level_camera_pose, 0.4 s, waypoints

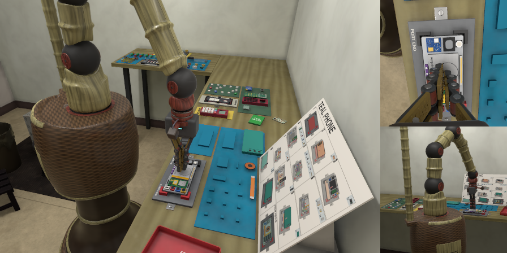R -15 527 649, 1 100 0, 97 -1 -24, 0. Camera 577, 1 51 86, 100 -2 0
R496632412501600500597499476000

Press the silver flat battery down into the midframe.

R496633412501600500597499476000
